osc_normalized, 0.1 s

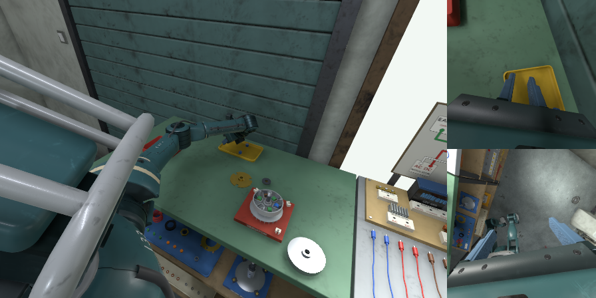R 384 -317 322, 0 0 -100, 0 -100 0, 110. L 402 709 50, -31 57 -76, 88 48 1, 27. Base. Camera 202 -155 633, 17 80 -58, 98 -18 4

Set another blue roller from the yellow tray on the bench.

[0.000, 0.000, 0.000, 0.000, 0.000, 0.000, -1.00, 0.019, -0.015, 0.012, 0.001, -0.001, -0.104, 0.51, 0.000, 0.000, 0.000]
